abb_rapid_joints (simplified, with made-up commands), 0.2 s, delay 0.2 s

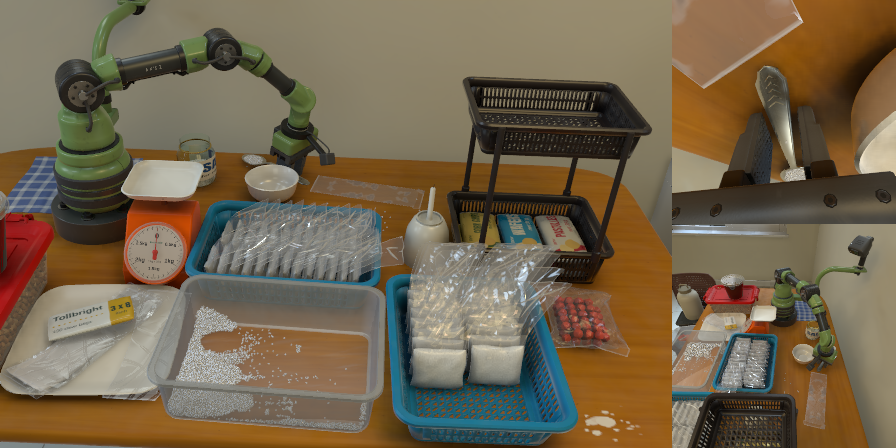R joints -26 76 58 -4 61 -145, 349 199 16, -16 11 -98, -56 -83 0, 26. Camera 463 -1149 762, 0 84 -55, 100 3 3
MoveAbsJ [-25.5,76.3,57.8,-4.5,61.1,-145.0], v10, fine, tool0;
g_MoveTo 26.0;

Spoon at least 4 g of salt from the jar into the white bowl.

g_MoveTo 20.0;
